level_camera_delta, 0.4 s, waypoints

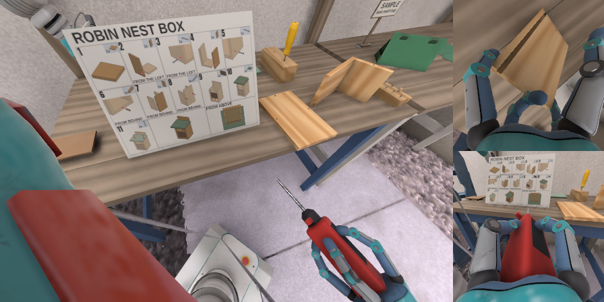R 186 310 25, -52 0 85, 60 71 37, 34, tips 0 -24 122, 22 0 122, 0 23 122, -26 0 122. L -404 274 537, 34 92 20, 81 -40 44, 66, tips 0 96 108, 63 0 124, 0 17 79, -64 0 124. Base. Head 35 55. Camera 1225, 0 82 57, 100 0 0

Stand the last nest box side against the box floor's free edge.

R500500500500500500485t500539468i453500451m499452450r550501449 L530435515496501506499t500503497i476500502m500500500r526500503 B500500500
